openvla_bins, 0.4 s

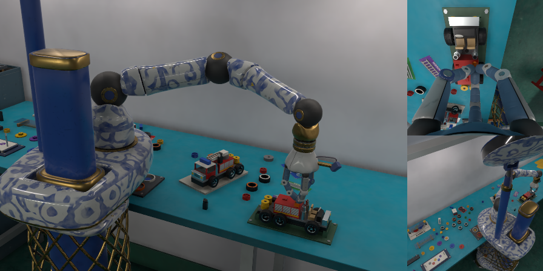R 266 173 1289, -2 92 38, -82 20 -54, 1, tips 0 -9 147, 8 5 147, -6 3 144. Base. Camera 757, 2 -92 -39

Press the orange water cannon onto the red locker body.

128 134 131 128 128 128 1 128 130 126 124 126 126 128 128 127 128 128 128
